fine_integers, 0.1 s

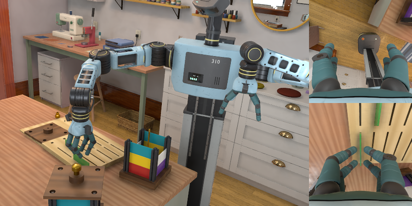R 546 -376 75, 0 0 -100, -90 44 0, 14, tips 19 -15 131, 19 15 131, -19 15 131, -19 -15 131. L 370 169 277, 0 0 -100, 0 -100 0, 112, tips 19 66 131, 19 -66 131, -19 -66 131, -19 66 131. Base. Camera 1513 147 712, -90 -24 -36, -28 96 8
54617,-37613,7475,-16627,26650,28,1358,1857,-1498,13098,1857,1480,13088,-1857,1490,13074,-1857,-1459,13096,37005,16866,27735,-31402,0,32,11170,1857,6611,13104,1857,-6614,13101,-1857,-6614,13101,-1857,6613,13101,0,0,0

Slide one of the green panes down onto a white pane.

54685,-37487,5838,-16623,26643,-32,1392,1858,-1507,13061,1857,1473,13093,-1857,1499,13070,-1857,-1449,13100,37011,16851,27737,-31401,0,10,11170,1857,6612,13103,1857,-6614,13101,-1857,-6614,13101,-1857,6616,13100,-19,-14,0
